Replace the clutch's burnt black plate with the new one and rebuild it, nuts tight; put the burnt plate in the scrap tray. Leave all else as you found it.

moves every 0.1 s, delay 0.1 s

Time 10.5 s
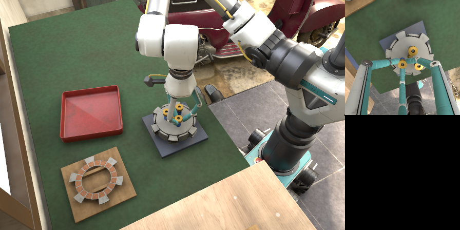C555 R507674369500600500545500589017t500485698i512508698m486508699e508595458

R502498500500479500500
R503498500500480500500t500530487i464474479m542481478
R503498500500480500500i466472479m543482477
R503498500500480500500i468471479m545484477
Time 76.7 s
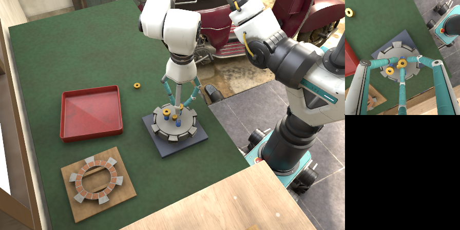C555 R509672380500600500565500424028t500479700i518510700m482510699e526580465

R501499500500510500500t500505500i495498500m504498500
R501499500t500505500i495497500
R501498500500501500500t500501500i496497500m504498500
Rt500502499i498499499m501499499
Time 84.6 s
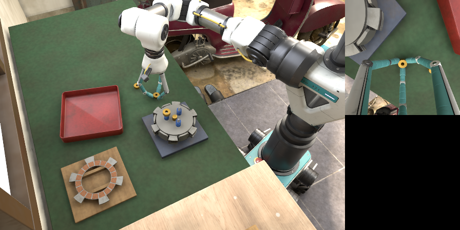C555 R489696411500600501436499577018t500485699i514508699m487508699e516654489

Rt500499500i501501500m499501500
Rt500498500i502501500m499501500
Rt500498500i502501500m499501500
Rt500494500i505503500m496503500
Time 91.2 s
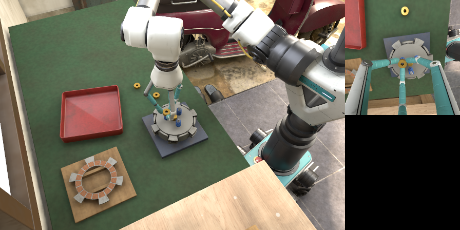C555 R498674375500600500598500479017t500485698i513508699m487507699e506603464

Rt500529487
R502499499i462476478
Rm540479478
R502498499500500500500
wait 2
R502498500500492500500
R502498500500484500500
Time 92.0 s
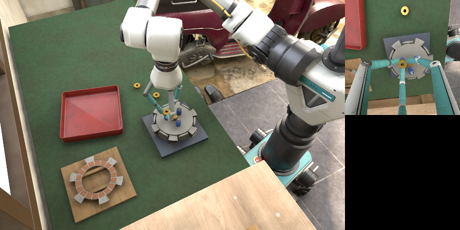C555 R498674375500600500598500479017t500485697i512508699m487507698e506603464

R502499500500479500500e496509502
R502498500500477500500
R502498500500478500500i463475478m541480478
R502498500500478500500
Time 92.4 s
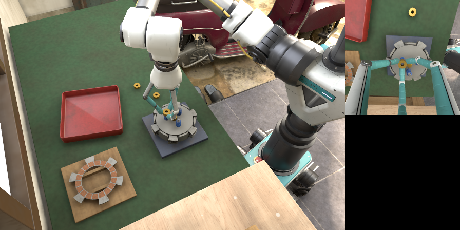C555 R498674375500600500600500499017t500485697i512508698m486507698e505604464

R502498500500479501500
R502499500500480501500
R502499500500480500500
R502499500500480500500
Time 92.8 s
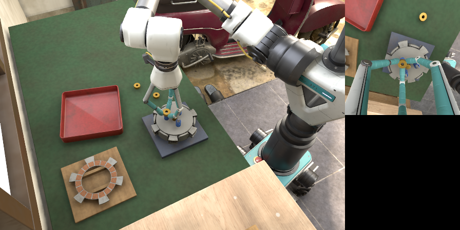C555 R498674375500600500596500527017t500485697i512508698m487507698e504605464

R502498500500480500500
R502498500500480500500i464474478m542482478
R502498500500480500500e497508502
R502498500500479500500t500529488i466472478m544485477
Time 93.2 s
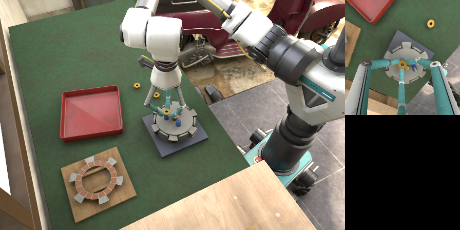C555 R498674375500600500587500549017t500485697i510510698m485505698e504606464

R502499501500479500500i466470478m543486478
R502498501500481500500i467468478m543488478
R502498501500487501500i469467478m544490478
Ri470465478m545492479
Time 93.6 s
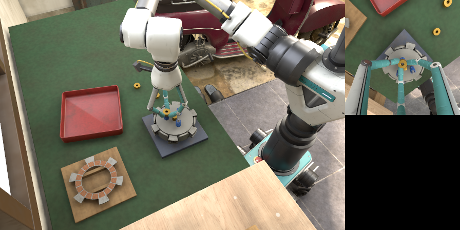C555 R498674375500600500573500568017t500485697i509512698m485502698e504607464

hold
R501498501500499500500i470464477m545493478
hold
Ri466467477m542489479
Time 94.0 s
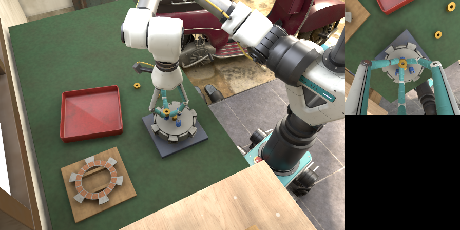C555 R499674375500600500571500571016t500485697i513509698m488506698e504607464

R499499503i461473477m536484481
R502499503i469502488m510473489
Rt500529488i466502487m501484498
hold
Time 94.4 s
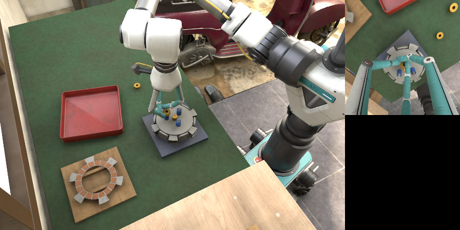C555 R498674374500600499570500571021t500490696i506483691m522501684e503607463

Rt500529488i466501487m504485495
Rt500530488i469494486m508490493
Rt500524491i474497490m502493497
Rt500508497i491506499m485503506
Rt500492502i510517506m468513512
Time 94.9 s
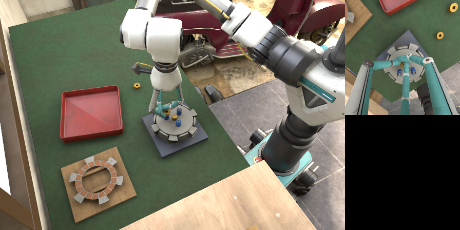C555 R498674374500600499570501571019t500490697i507483692m520501687e504607463

Rt500488503i517521507m465515512
Rt500488502m462515512
Rt500493501m459515512
Rt500499500i498509501m456514513
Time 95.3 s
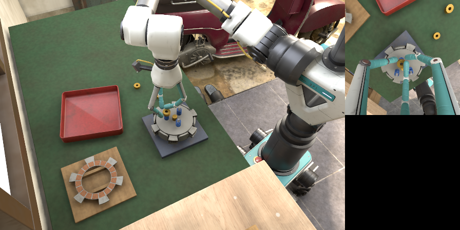C555 R498673376500600500570500571027t500476700i523504699m503512692e504606464

Rt500502500m458509511
R501499499m497495501
R500497501m512492498
R499497501t500501500i499500500m516492497
